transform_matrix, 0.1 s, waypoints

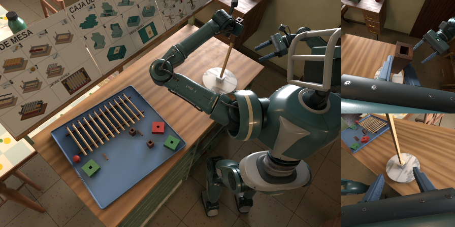R 485 -41 1049, 2 82 -57, 100 -3 0, 67. L 491 121 1199, 52 -57 -64, -74 -67 0, 25. Base. Camera -382 544 1916, 53 -10 -84, -11 -99 4
right matrix: 0.012 1.000 0.023 0.485 0.571 -0.026 0.820 -0.041 0.821 0.003 -0.571 1.049; gripper: 0.067
left matrix: 0.428 -0.742 0.516 0.491 -0.470 -0.671 -0.573 0.121 0.772 0.003 -0.636 1.199; gripper: 0.025
base: 0.000 0.000 0.000

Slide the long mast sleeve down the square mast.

right matrix: 0.010 0.999 0.031 0.485 0.574 -0.031 0.818 -0.041 0.818 0.009 -0.574 1.050
left matrix: 0.436 -0.741 0.510 0.491 -0.477 -0.671 -0.568 0.122 0.763 0.004 -0.646 1.158; gripper: 0.000
